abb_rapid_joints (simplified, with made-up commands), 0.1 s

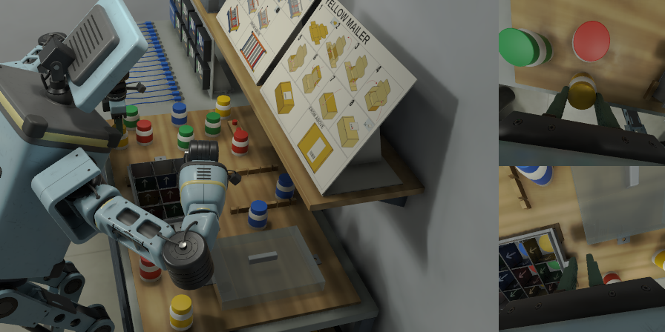R joints 138 82 -95 137 -77 98 -104, 335 -341 131, 0 0 -100, -35 -94 0, 18. L joints 113 51 -79 134 92 -98 -117, 367 195 84, 0 0 -100, -35 -94 0, 47. Torso joints 387. Base. Camera -316 -1271 1208, 51 59 -62, 79 -60 8
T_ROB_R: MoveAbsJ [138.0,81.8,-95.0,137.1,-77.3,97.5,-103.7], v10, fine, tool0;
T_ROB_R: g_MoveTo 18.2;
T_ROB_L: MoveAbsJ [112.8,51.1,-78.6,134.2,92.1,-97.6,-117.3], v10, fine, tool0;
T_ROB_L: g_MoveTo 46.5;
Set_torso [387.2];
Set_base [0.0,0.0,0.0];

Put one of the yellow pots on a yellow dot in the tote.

T_ROB_L: g_MoveTo 36.5;
